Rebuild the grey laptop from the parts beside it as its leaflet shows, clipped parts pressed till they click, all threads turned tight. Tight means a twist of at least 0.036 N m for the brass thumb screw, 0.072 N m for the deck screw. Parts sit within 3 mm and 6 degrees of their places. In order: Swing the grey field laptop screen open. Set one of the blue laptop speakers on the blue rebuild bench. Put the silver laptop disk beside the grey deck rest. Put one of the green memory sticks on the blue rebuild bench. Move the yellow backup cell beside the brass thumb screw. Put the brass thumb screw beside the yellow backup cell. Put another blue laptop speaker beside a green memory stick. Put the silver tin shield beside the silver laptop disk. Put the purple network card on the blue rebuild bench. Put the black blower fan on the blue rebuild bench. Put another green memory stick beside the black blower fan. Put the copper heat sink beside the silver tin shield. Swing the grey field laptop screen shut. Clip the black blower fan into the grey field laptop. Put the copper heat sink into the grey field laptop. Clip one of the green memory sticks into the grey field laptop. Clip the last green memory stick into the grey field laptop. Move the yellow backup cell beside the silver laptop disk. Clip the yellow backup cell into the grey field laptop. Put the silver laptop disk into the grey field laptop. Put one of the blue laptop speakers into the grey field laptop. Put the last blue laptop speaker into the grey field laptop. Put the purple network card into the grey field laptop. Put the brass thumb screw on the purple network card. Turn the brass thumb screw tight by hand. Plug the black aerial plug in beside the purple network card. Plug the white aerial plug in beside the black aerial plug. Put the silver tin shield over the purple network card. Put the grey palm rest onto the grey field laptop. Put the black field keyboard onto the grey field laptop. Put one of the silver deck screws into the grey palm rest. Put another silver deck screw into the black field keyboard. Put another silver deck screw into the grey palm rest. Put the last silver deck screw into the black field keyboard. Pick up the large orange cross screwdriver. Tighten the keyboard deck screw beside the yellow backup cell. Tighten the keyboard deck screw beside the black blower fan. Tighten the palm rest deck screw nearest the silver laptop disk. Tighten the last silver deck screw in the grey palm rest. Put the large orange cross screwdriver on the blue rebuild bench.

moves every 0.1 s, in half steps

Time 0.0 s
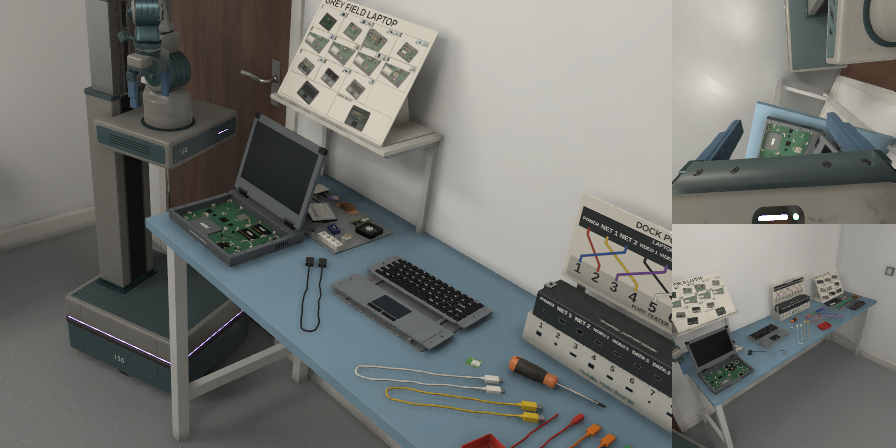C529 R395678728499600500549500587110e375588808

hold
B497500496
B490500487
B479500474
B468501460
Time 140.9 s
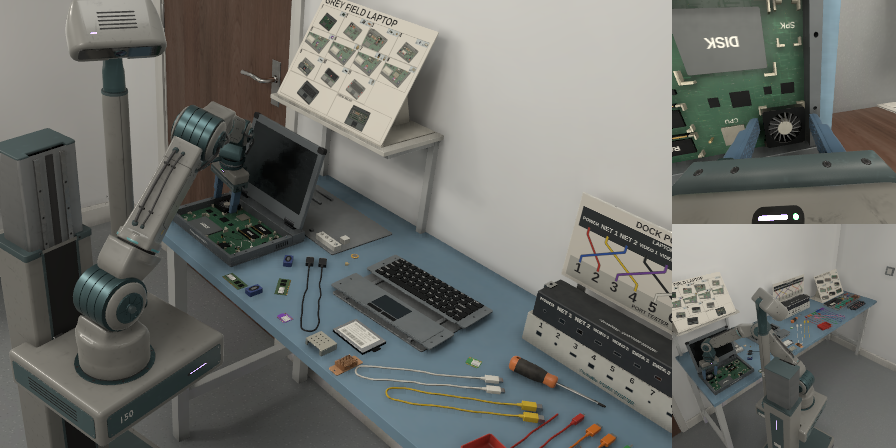C529 R449743712488598513436483575060e444653623

hold
hold
R500494500
R500488500497500496500
R503484504490500490500
R505486507484500484460
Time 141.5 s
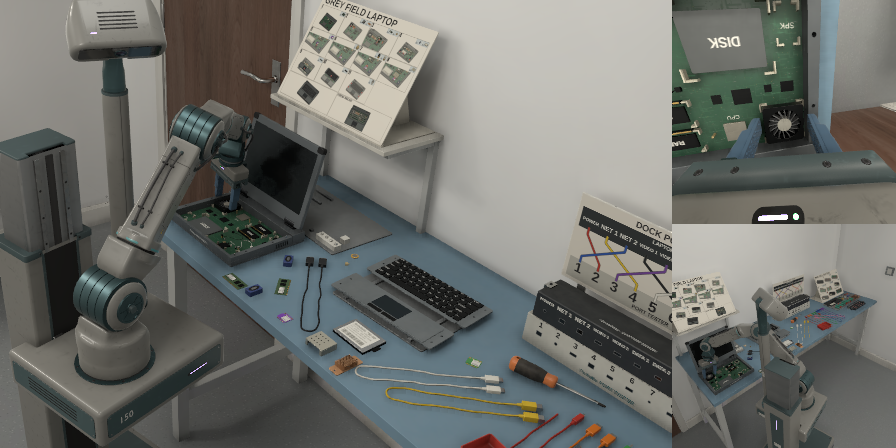C529 R450741712492599510436487575060e442654625

R507490508483500486460
R504494505486500488460
R503498502492502493470
R500500500497500496500
hold
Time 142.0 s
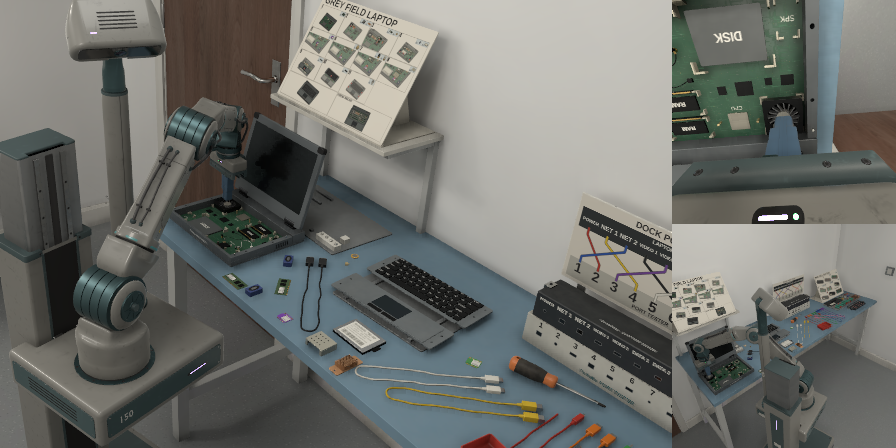C529 R451739714501600500435501576000e439657630

hold
hold
hold
R500512500
R500522500
R500524500
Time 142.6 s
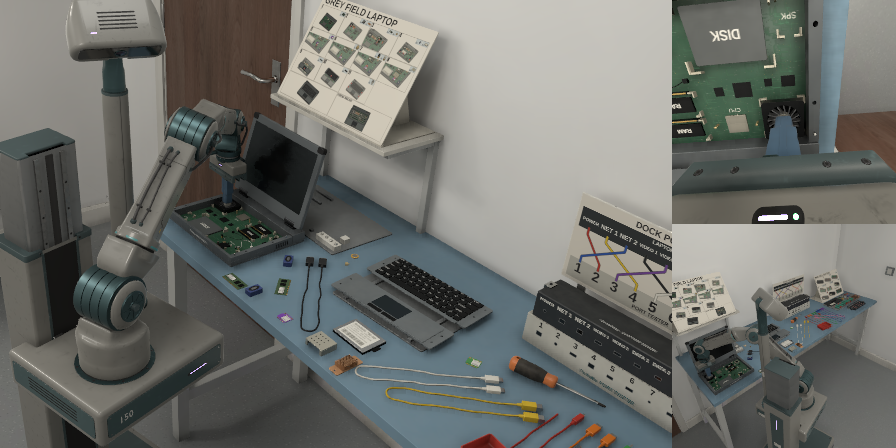C529 R451742714501600500435501576000e439657630

R500518500
R501518498
R501522498
hold
hold
R501510498
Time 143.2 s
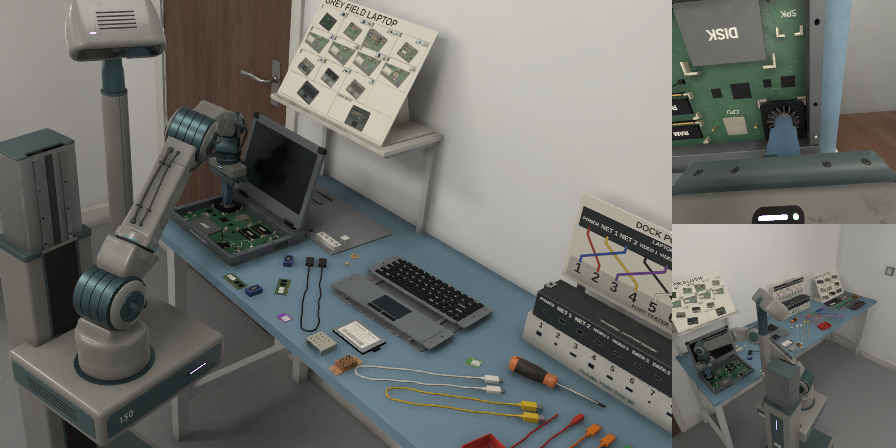C529 R451743714501600500435500576000e439657631

R500502500
R501500498
hold
hold
R500490500
R501478498
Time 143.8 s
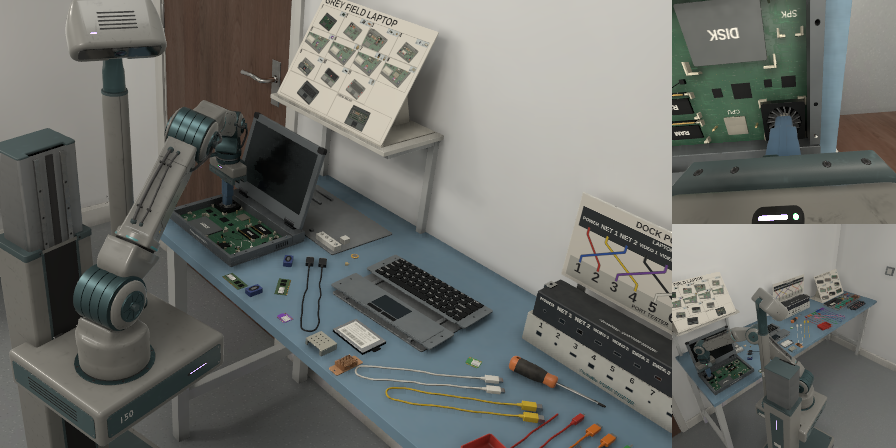C529 R451743714501600500435501576000e439657631

R502458492
R508446482500500500538
R522448453
R538464425
R551482398
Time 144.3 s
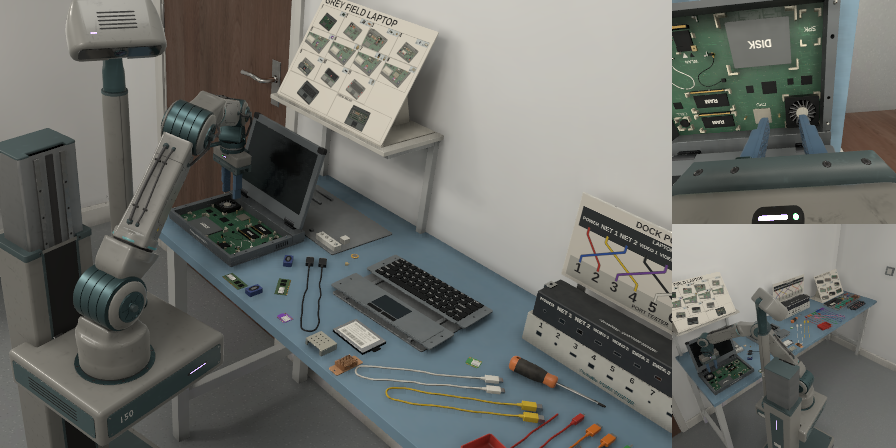C529 R456731704501600500435501576038e439649621

R558494386
R562498379
R560500378
R560500378
R562500379
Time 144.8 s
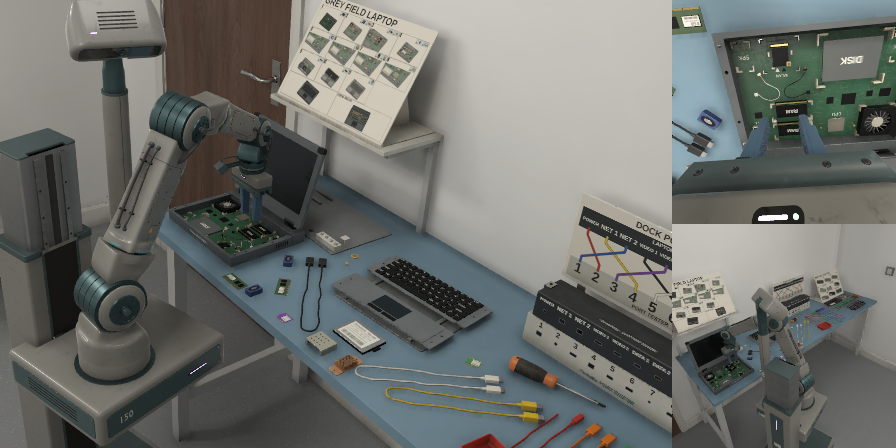C529 R471731672500600500435500576038e438637598

R563500377
R562500379500502500500
R562500379
R562500379
R562500379
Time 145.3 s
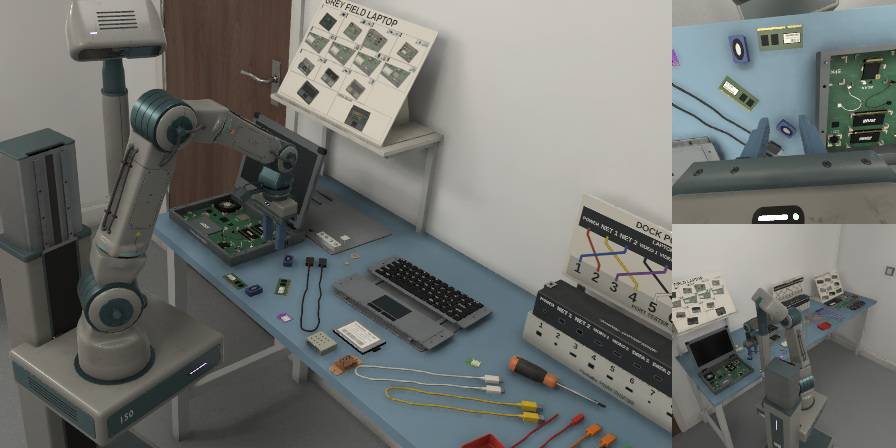C529 R488731640500600500436500577038e434631583

R562498379
R563498377
R563500377
R562500379
R562500379
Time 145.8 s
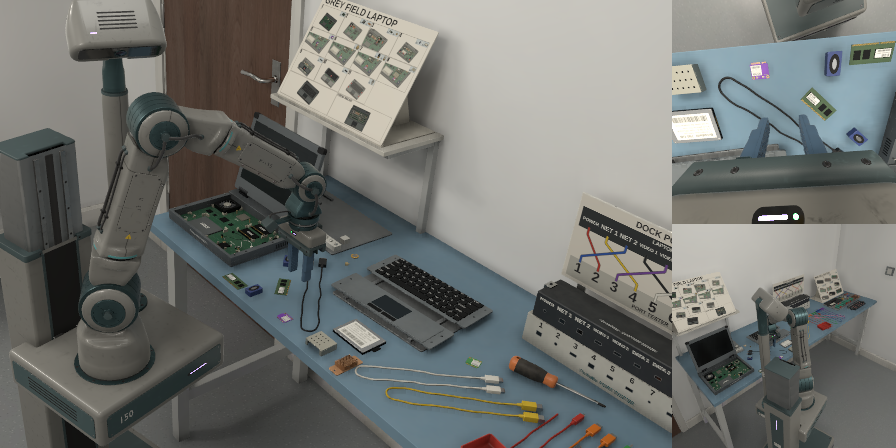C529 R504731607500600500436499577038e434630574

R561500376
R563500377
R562500379
R562502379
R559504384498502499500
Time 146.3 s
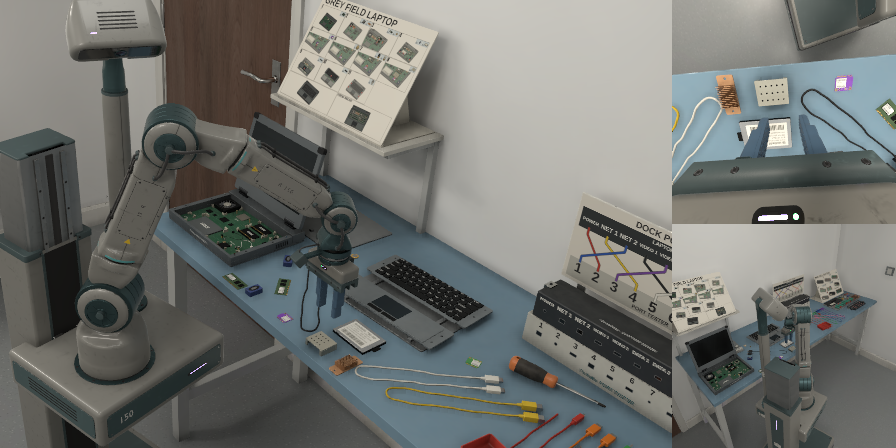C529 R520731574499600500436499577038e442633567

R554508393e542518478
R541522420
R527534448
R512534475
R504526493
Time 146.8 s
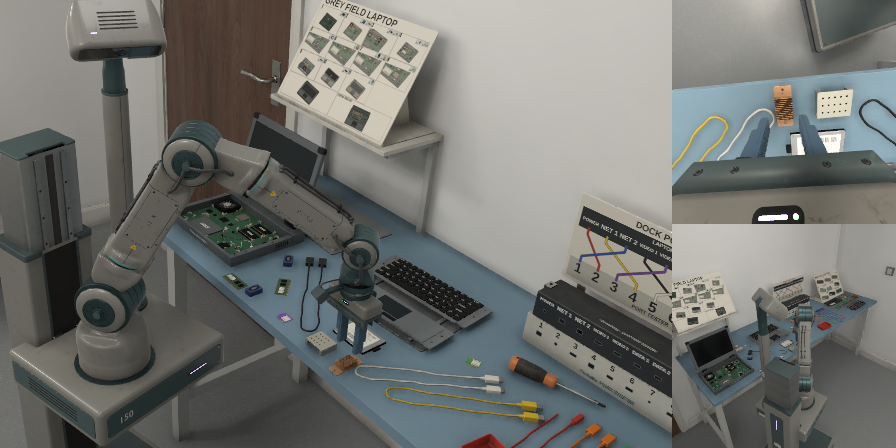C529 R529737555499600500436500577038e452637562

R499514502
hold
hold
R500500500
hold
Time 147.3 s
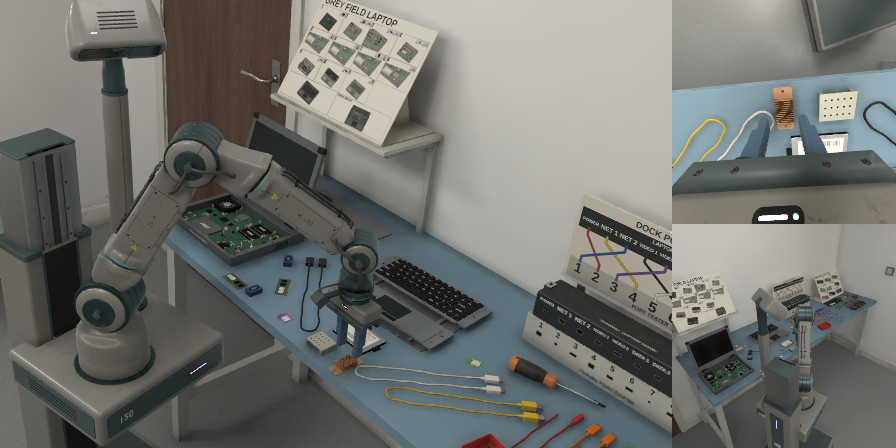C529 R529739555500600499436500577038e452638562

R498506499
R498514499
R497524498
R497532498
R497530498
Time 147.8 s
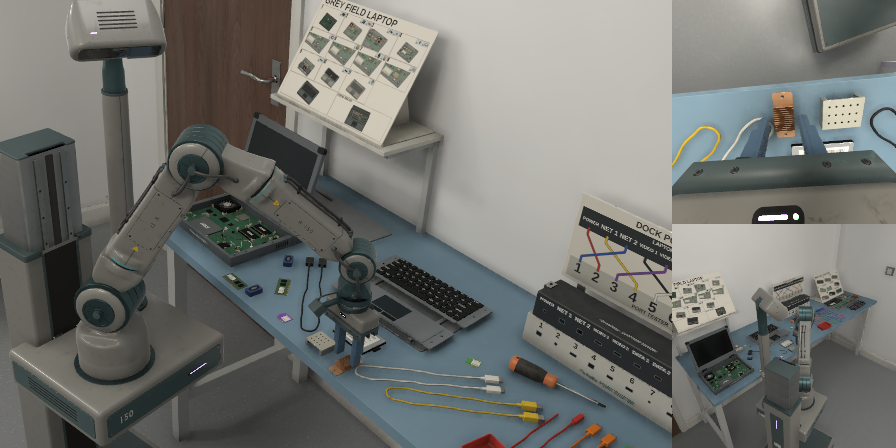C529 R529744555499600499436500577038e454639561

R498522499
R498514499
R500510500
hold
hold
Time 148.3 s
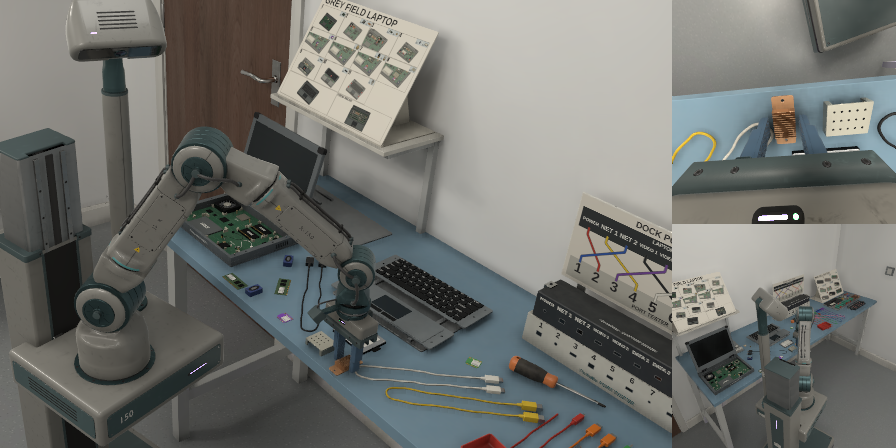C529 R529747555500600499436500577038e456640561

R498498499500500500483
hold
R500500500
hold
R500498500500500500492
R500486500
R500472500
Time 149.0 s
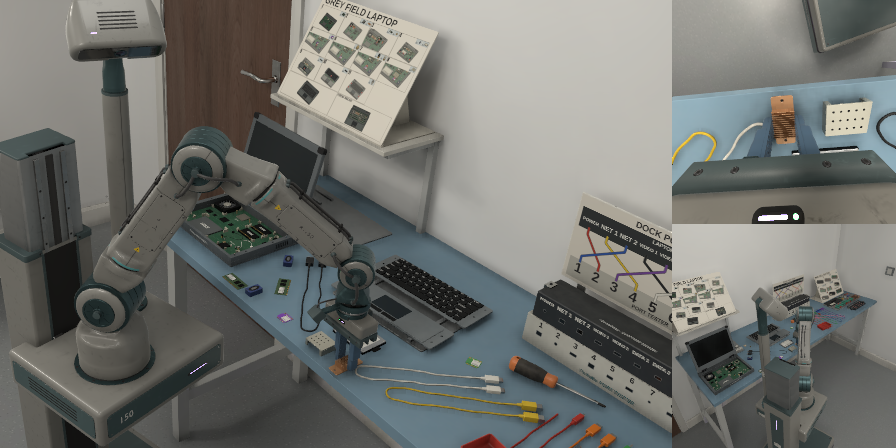C529 R529746555499600499436500577027e455639561

R500466500
R498468499
R500480500
hold
hold
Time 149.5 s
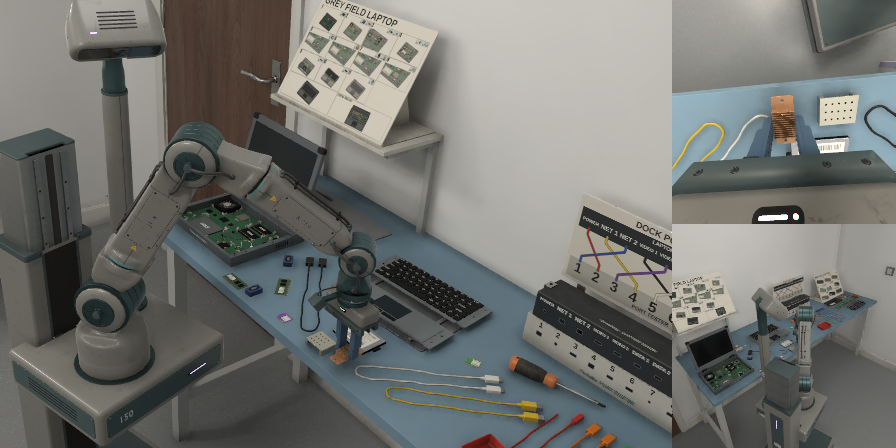C529 R528740555500600499436500577027e452638561

hold
R500486500
R498470503
R488458521500494500500
R477456545500486500500
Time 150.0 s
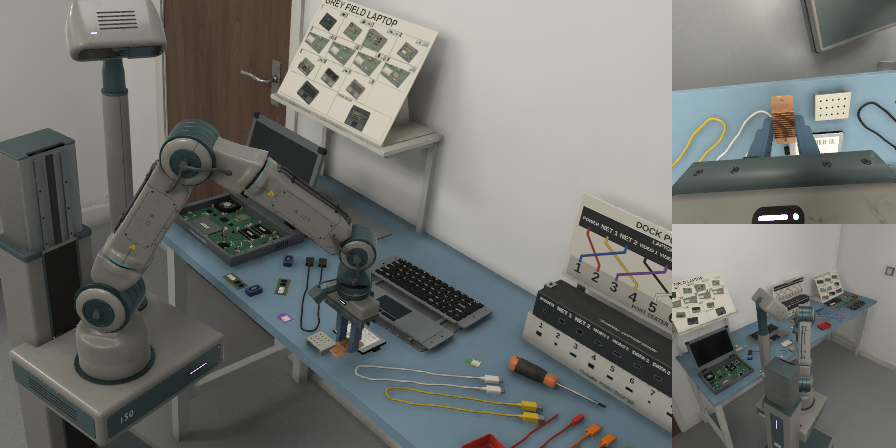C529 R528735557500600500435500576027e450636562

R465468574500476500500
R455484601500468500500
R449494616500464500500
R447498619500464500500
R444500620500464500500
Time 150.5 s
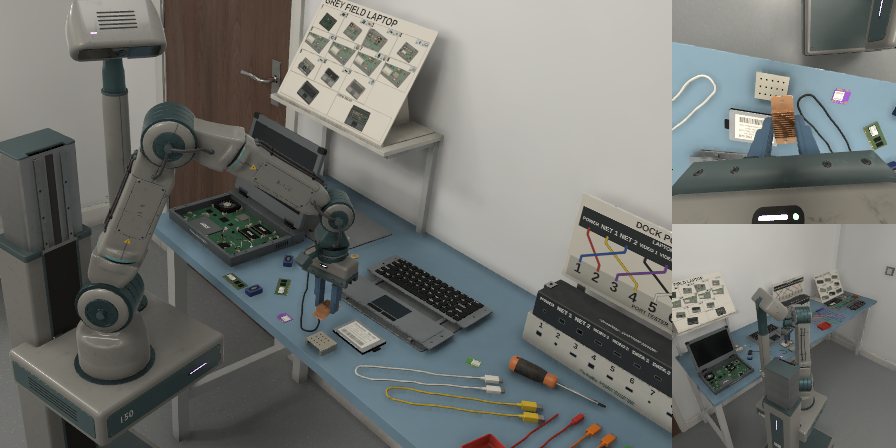C529 R516731583500600499417501555027e439632569

R444500620500462500500
R446498621500462500500
R446498621502462501500
R444500620502462501500
R445500618500464500500
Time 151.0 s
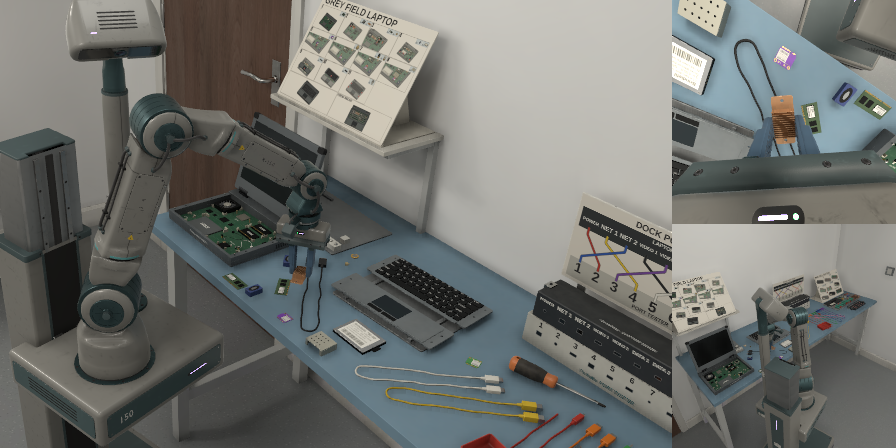C529 R502731615501600499403501523027e435631575

R445500618500464500500
R446498621502462501500
R446498621502462501500
R444500620500462500500
R445500618500464500500e522518551
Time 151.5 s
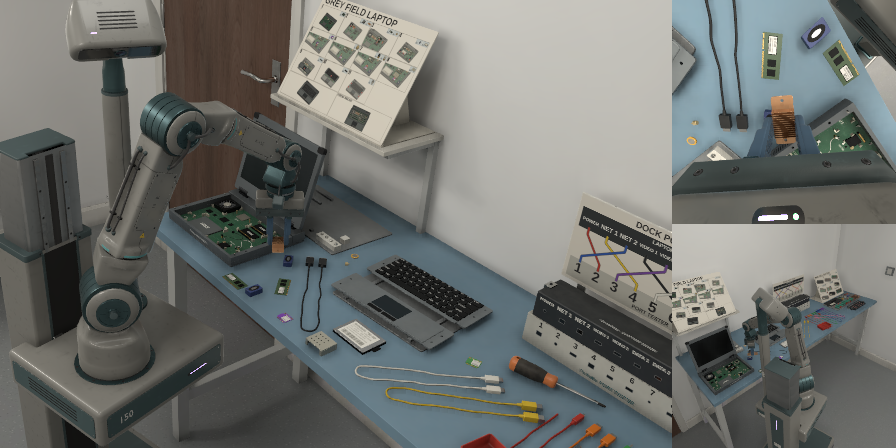C529 R487731647501600499401501488027e439633585

R447498619500464500500
R446498621502462501500
R447500619502462501500
R445500618500462500500
R445500618500464500500
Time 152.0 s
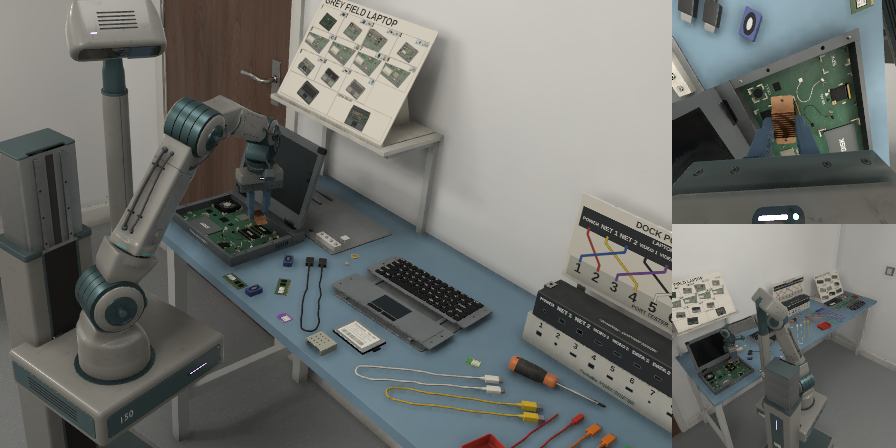C529 R473731679501600499411500455027e446642602

R450506609502466501500
R456514595502470501500
R470528566503480499500
R484538537501488498500
R495536513
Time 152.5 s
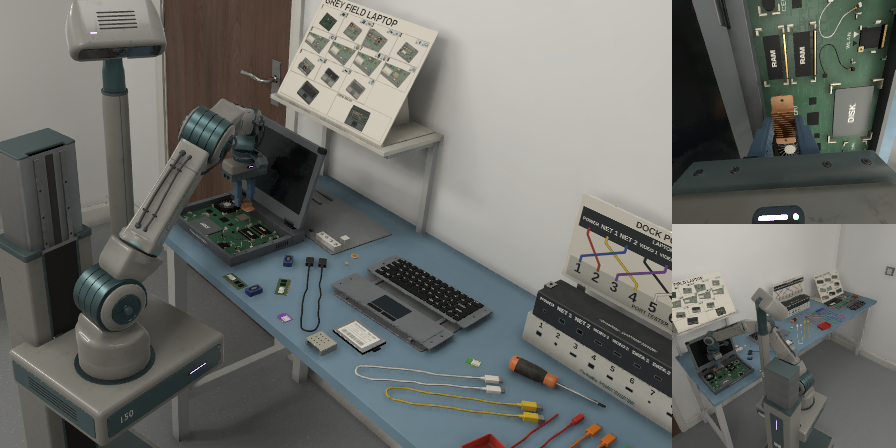C529 R463736701501600499423500436027e449652618

R501526503
R501514498
R498504499
hold
hold
